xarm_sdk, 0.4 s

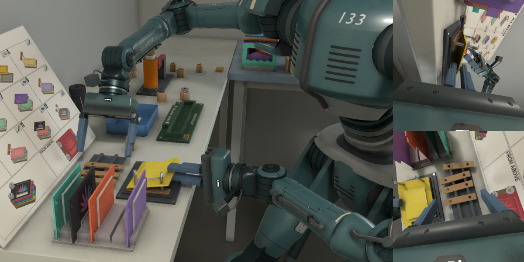R 484 -254 54, 36 44 -82, 77 -64 0, 101. L 374 -126 32, 62 -77 -11, 6 -9 99, 11. Base. Camera 753 637 517, -45 -79 -42, -87 48 2
right.set_servo_cartesian([483.8, -253.8, 54.0, 180.0, -34.5, 50.3])
right.set_gripper_position(778)
left.set_servo_cartesian([373.7, -125.8, 31.5, 96.2, -0.5, 38.8])
left.set_gripper_position(89)
base.move(0.0, 0.0, 0.0)

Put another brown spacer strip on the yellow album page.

right.set_servo_cartesian([486.6, -249.6, 30.4, 180.0, -34.5, 51.1])
left.set_servo_cartesian([341.3, -115.7, 34.6, 95.3, -0.9, 38.8])
left.set_gripper_position(175)
base.move(-0.1, 0.0, 0.0)
